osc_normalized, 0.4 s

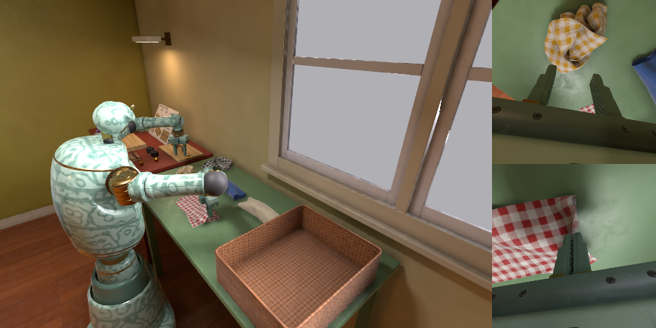R 426 -188 43, -1 1 -100, -6 -100 -1, 2. L 513 302 176, 0 0 -100, 64 -77 0, 49. Base. Camera -78 -1149 819, 55 72 -43, 80 -61 0

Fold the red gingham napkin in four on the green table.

[-0.033, -0.414, -0.005, -0.034, -0.007, 0.013, 1.00, 0.000, 0.000, 0.000, 0.000, 0.000, 0.000, 0.11, 0.000, 0.000, 0.000]
